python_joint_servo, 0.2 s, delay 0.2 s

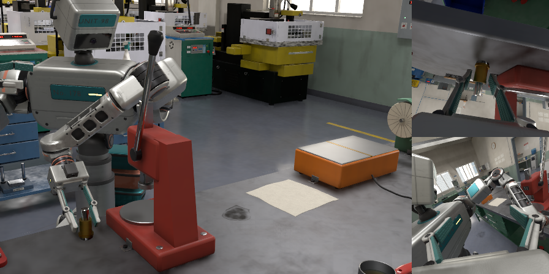R joints 61 24 -12 121 -86 93 -34, 377 -61 1236, -31 95 -10, 94 28 -19, 144. L joints 120 13 -131 102 -151 106 -78, 673 237 905, 60 56 -57, -69 73 0, 48. Torso joints 220. Camera 1763 729 1493, -95 -15 -28, -16 99 3
right.servo_j([1.068, 0.410, -0.217, 2.110, -1.500, 1.620, -0.589])
right.gripper.move(0.144)
left.servo_j([2.100, 0.219, -2.292, 1.786, -2.639, 1.849, -1.354])
left.gripper.move(0.048)
torso.move(0.220)

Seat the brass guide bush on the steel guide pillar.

left.servo_j([2.128, 0.203, -2.279, 1.814, -2.620, 1.878, -1.353])
left.gripper.move(0.059)
